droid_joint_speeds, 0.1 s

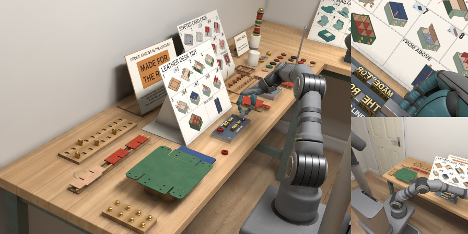R joints 65 37 5 72 39 69 -72, 394 -369 63, -1 25 -97, 100 4 0, 9, tips 13 28 104, 18 50 105, 4 49 105. Torso joints 404. Base. Camera -92 1316 887, 37 -81 -46, -87 -47 12

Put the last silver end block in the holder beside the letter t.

[0.00, 0.00, 0.00, 0.00, 0.00, 0.00, 0.00, 1.00, 0.000, 0.000, 0.000, 0.000, 0.000, 0.000, 0.000, 0.000, 0.000, 0.000, 0.000, 0.000, 0.00]
